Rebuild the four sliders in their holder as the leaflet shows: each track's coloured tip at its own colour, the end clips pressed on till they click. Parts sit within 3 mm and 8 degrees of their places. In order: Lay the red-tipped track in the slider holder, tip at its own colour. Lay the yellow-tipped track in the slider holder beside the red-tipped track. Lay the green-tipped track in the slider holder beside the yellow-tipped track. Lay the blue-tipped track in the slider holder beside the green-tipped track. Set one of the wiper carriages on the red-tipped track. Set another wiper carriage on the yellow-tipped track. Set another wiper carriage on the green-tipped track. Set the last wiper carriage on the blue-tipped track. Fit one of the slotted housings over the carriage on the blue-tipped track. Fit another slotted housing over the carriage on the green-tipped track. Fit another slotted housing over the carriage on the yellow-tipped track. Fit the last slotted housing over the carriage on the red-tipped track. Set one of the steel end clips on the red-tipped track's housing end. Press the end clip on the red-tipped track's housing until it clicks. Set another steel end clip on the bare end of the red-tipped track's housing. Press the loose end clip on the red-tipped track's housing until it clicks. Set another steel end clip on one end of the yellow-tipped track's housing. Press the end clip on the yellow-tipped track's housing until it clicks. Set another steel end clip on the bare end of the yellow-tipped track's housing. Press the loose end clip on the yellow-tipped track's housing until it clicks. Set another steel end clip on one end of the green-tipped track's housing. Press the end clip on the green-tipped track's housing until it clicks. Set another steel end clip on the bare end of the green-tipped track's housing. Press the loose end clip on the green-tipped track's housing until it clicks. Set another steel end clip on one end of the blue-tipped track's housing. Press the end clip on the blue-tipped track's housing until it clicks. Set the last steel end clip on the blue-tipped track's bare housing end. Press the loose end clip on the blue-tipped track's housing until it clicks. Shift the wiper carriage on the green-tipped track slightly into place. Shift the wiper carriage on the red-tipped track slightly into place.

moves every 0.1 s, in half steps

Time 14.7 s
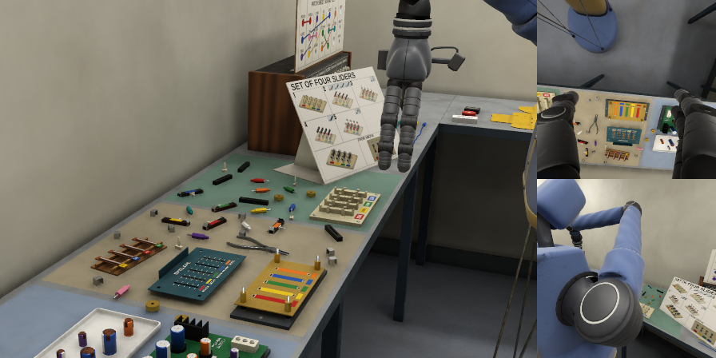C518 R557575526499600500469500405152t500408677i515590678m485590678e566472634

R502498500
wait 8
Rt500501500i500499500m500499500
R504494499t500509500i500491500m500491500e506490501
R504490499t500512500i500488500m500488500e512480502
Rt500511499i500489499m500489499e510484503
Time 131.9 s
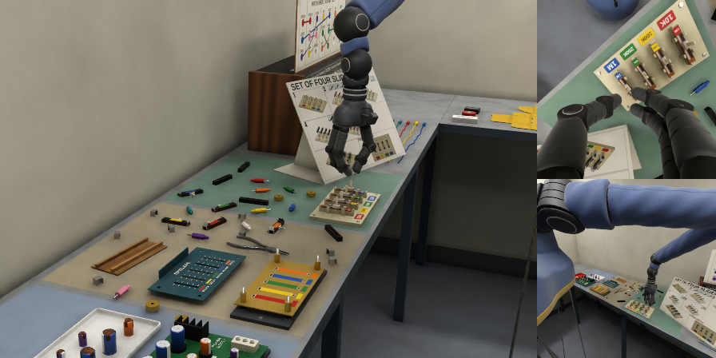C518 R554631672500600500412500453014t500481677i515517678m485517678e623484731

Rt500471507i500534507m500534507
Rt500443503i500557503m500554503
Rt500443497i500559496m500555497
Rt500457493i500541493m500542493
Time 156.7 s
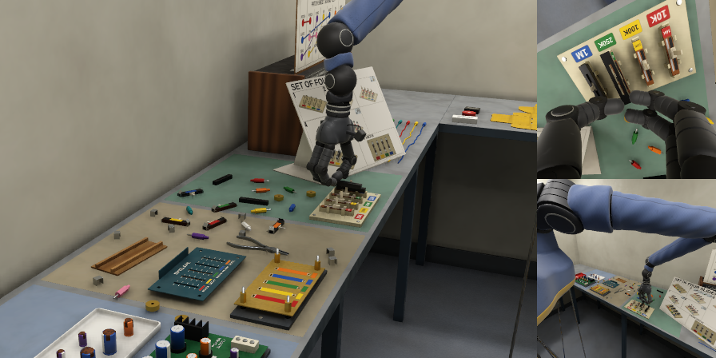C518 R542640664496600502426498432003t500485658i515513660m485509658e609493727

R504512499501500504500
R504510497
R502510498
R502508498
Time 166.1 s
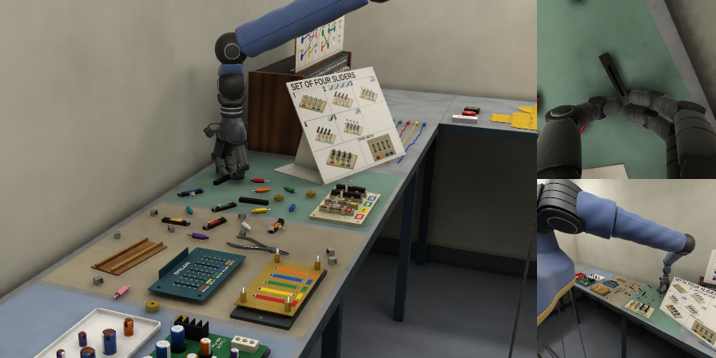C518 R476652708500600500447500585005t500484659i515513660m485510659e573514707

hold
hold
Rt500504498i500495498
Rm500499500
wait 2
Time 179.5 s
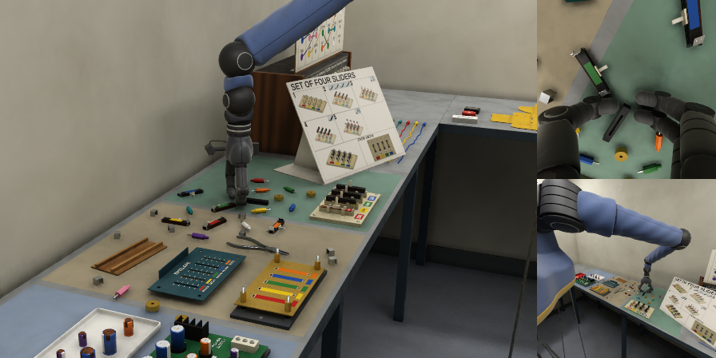C518 R483652661500600500483500599022t500477659i515522660m485522660e565507703

R502502498
R502496498
hold
hold
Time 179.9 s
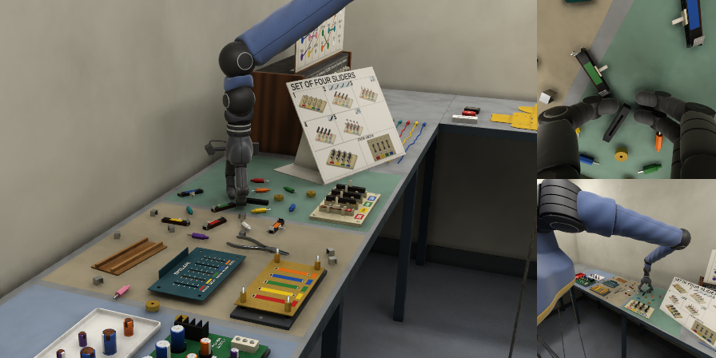C518 R482652661500600500483500599022t500477658i515522660m485522660e565508703

hold
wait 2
Rt500506500i500495500m500496500
hold
Rt500505500i500495500m500496500
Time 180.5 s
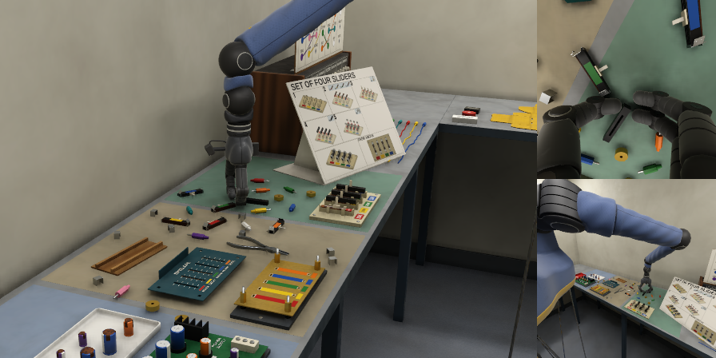C518 R482652661500600500483500599014t500482659i515518660m485519660e565507703

Rt500503500i500495500m500496500
Rt500503500i500495500m500496500
Rt500503500i500495500m500496500
Rt500503500i500495500m500496500
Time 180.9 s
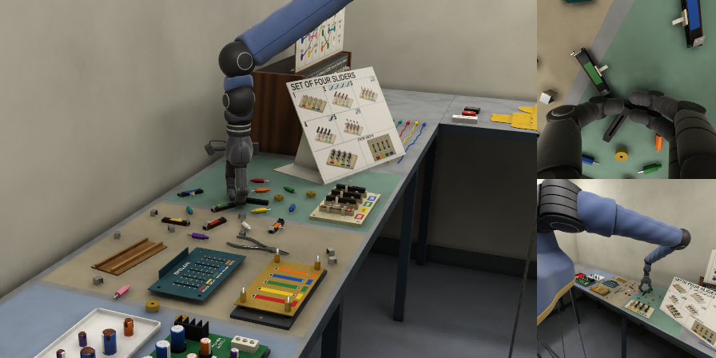C518 R482652661500600500483500599006t500485659i515512660m485515660e565507703

Rt500504500i500495500m500499500
Rt500499500i500495500m500501500
Rt500500498i500500499m500498499
Rt500502498i500500499m500496498
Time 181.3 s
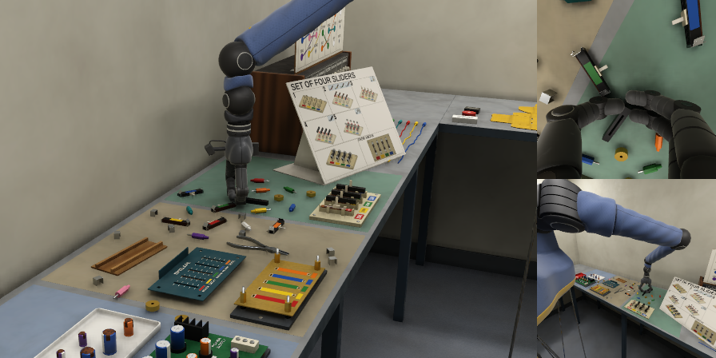C518 R482652661500600500483500599004t500485658i515508659m485515660e565507703

Rt500503498
hold
Rt500503499i500499500m500496499
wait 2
R504482499t500504498
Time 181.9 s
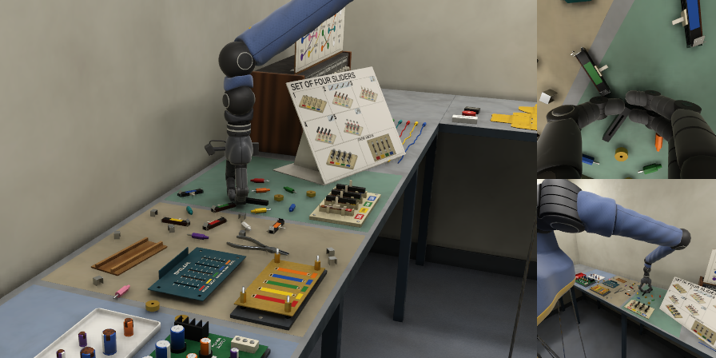C518 R482652661500600500483500599003t500486658i515508659m485514660e565507703

R504464499
R511446494
R523436489500502500500
R549436477500504498500t500503499m500495498
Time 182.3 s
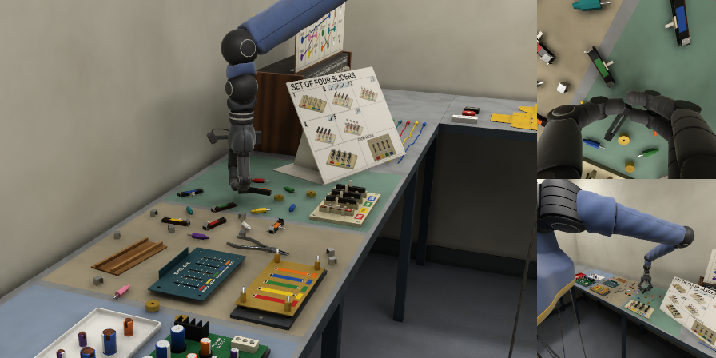C518 R485642660500600500484500599002t500486658i515508659m485515661e569503706

R574446467
R597468458499504496500
R604484453499506496500
R608492450499506496500
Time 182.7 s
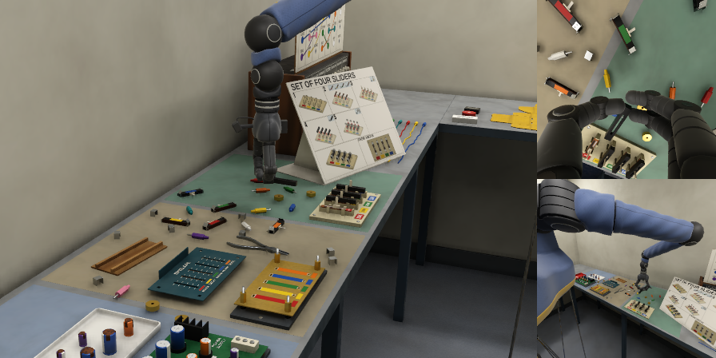C518 R503635652501600500487500599002t500486659i515508659m485514661e577500713

R606494450499504496500
R599496455499504496500e527494516
R587500461498504498500e522496511
R572502467498504498500e518496510
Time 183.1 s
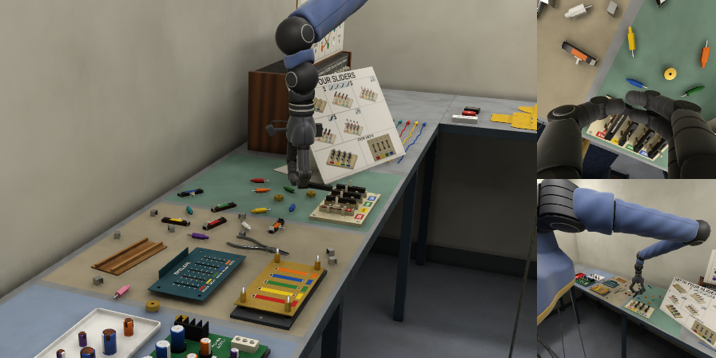C518 R523635643502600500491500600002t500486659i515508659m485514661e583499716

R559504473i500499499m500494497e513502506
R542506482
R527510488
R513506492
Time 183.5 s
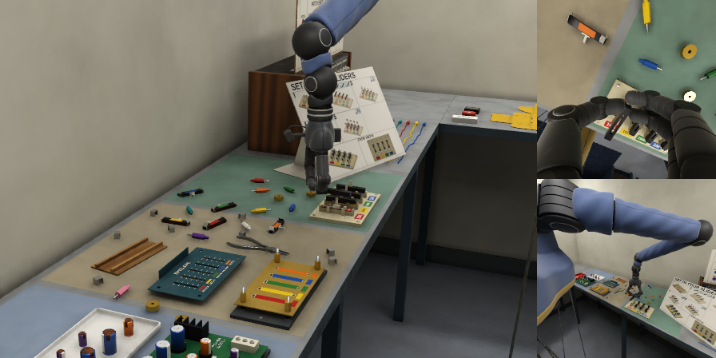C518 R532637639502600499492501600002t500486659i515507658m485514661e585500717

hold
hold
hold
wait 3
R505500505500500502500
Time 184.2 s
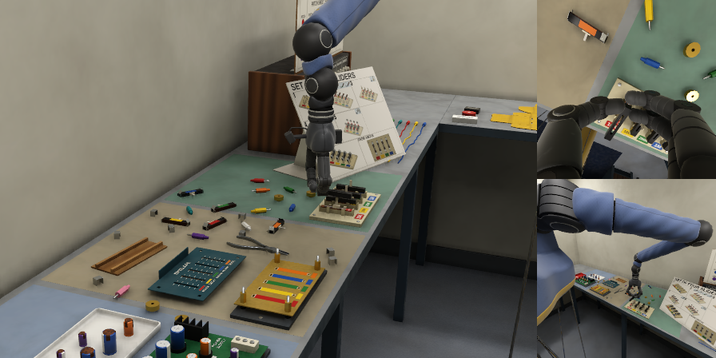C518 R532637639503600499492501600002t500486659i515507658m485514661e585500717

R508502511501498504500
R509508509501498506500
R506512501501498506500
R504514497
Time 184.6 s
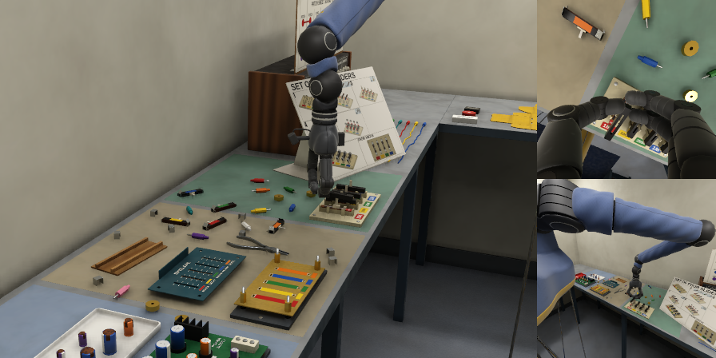C518 R533639640499600499490501600002t500486659i515507658m485514661e587500718

R500512498
R500510498
R502508500
R504508499
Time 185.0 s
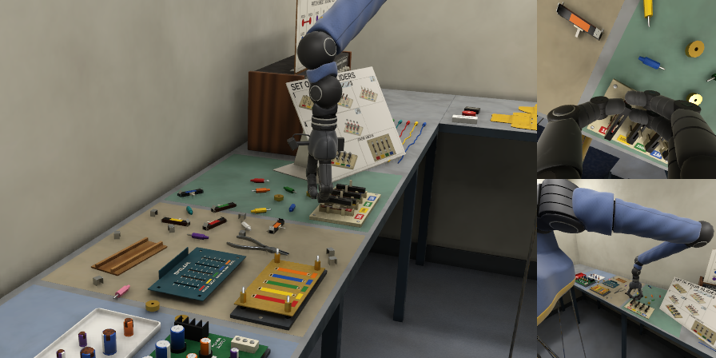C518 R533642640499600500490500600002t500486659i515507658m485514661e587501718

R504508499
R504508499
R502508500
R502504498
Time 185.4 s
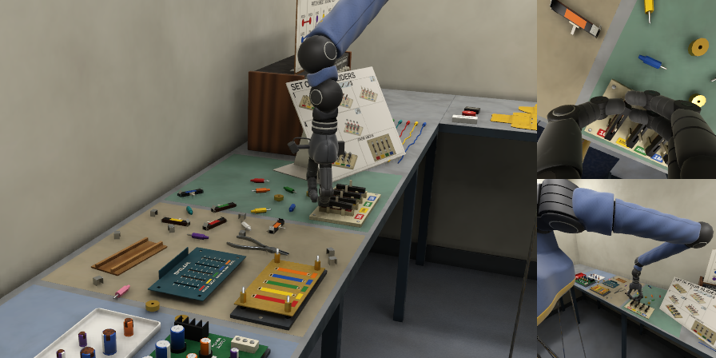C518 R533645641499600500490500600002t500486659i515507658m485514661e586502717

hold
hold
hold
Rt500501499m500497498
Rt500499500m500499500
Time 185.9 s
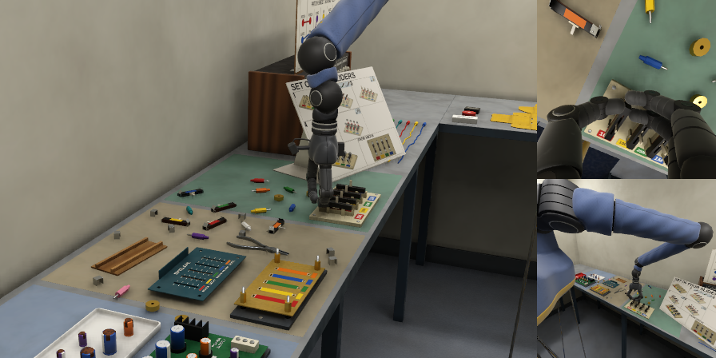C518 R533645640499600499490500600002t500486659i515507658m485514661e586502717

Rt500498500i500502500m500502500
Rt500497500i500503500m500503500
Rt500496500i500505500m500505500
Rt500496500i500508501m500505500
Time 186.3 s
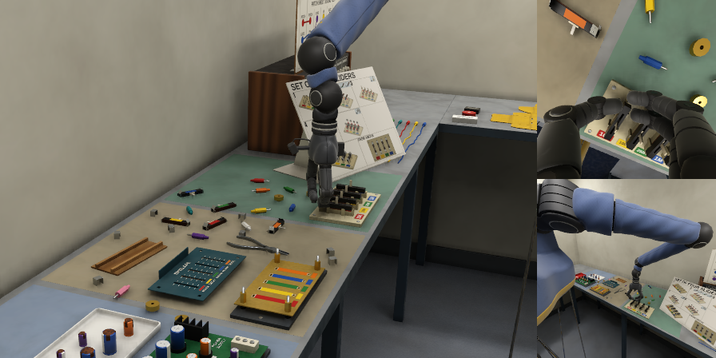C518 R533645640499600499490500600010t500482659i515511658m485518661e586502717

Ri500508502m500502500
hold
hold
Ri500502500
R502496498500502500500
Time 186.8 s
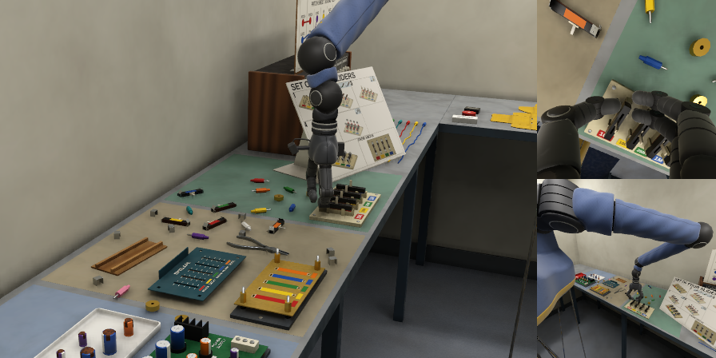C518 R533645640499600499490500600016t500480659i515518660m485519661e586502717

R502496500500506500500i500501500
R502496500500510500500m500499499
R504494499500516500500
R502492500500516500500
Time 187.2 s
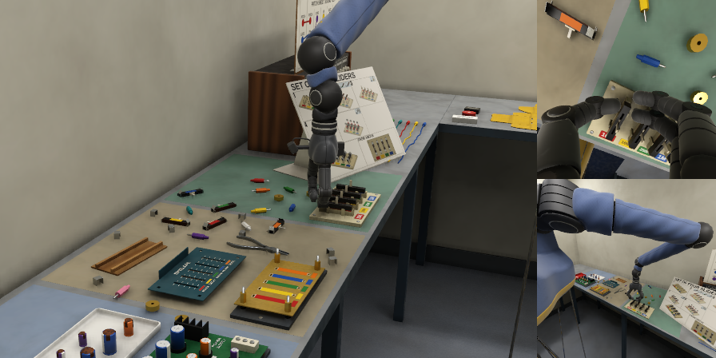C518 R533645641499600499497501600016t500480659i515518660m485519660e587502717

R502492500500514502500
hold
R502496498502504500500
hold
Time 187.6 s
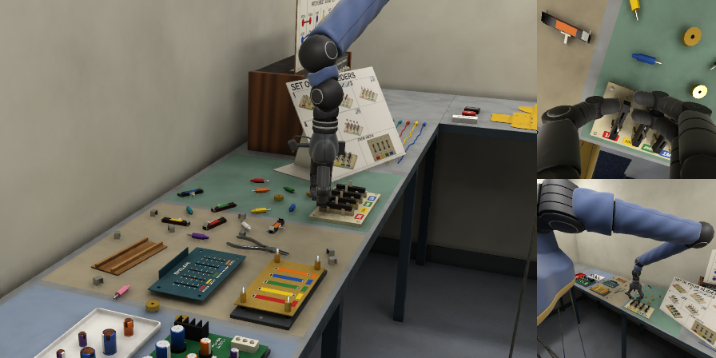C518 R533644641499600500504500600016t500480659i515518660m485519660e587502717

R502498498500500500500
hold
hold
R502496498
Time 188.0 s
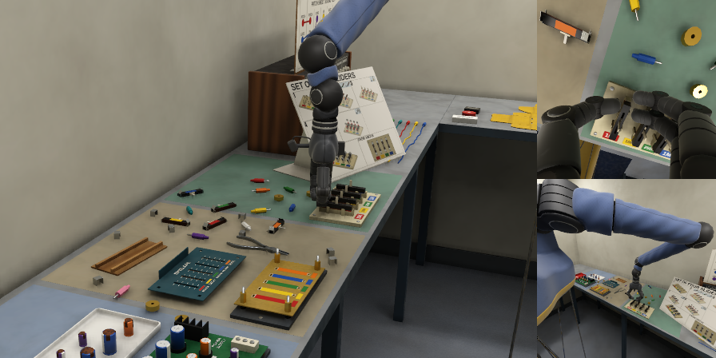C518 R533644641499600500504500600016t500480659i515518660m485519660e587502717

hold
hold
R502480498
R502464498
R504450499
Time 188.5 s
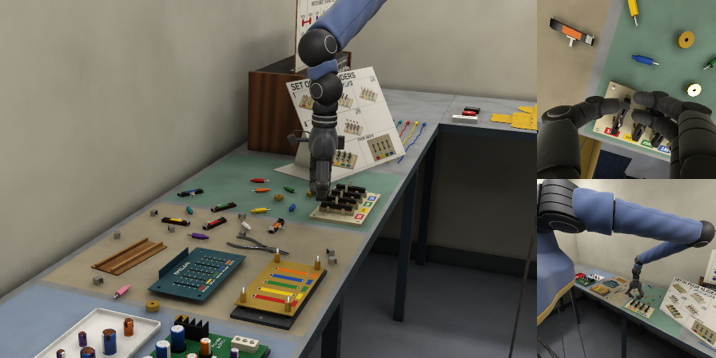C518 R533639641499600500504500600016t500480659i515518660m485519660e588501718

R506446499502500498500
R502454498
R499466496
R502482498
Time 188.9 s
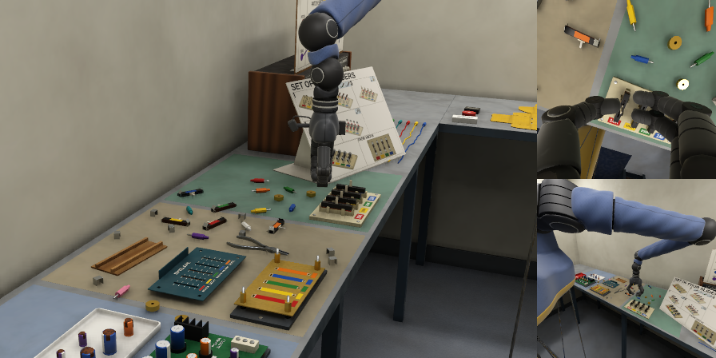C518 R533631641499600500504500600016t500480659i515518660m485519660e590498719

R502492500
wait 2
Ri500501501m500500501
Rt500492508i500509508m500508508
Rt500470519i500530519m500530519
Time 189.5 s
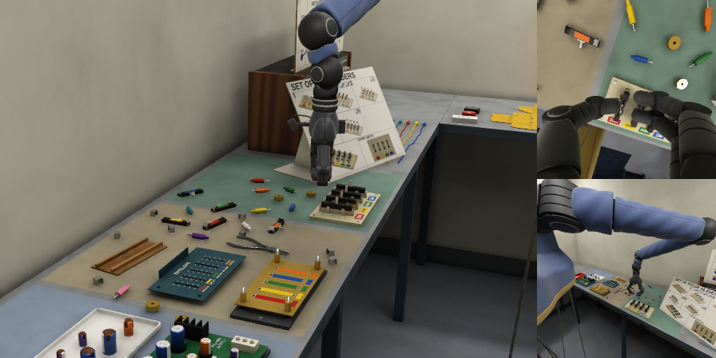C518 R533631641500600500504500600020t500478661i515521662m485520662e590498719

Rt500449520i500548519m500549519
Rt500445509i500555509m500555509
Rt500459499m500538501
Rt500477496i500524497m500524497
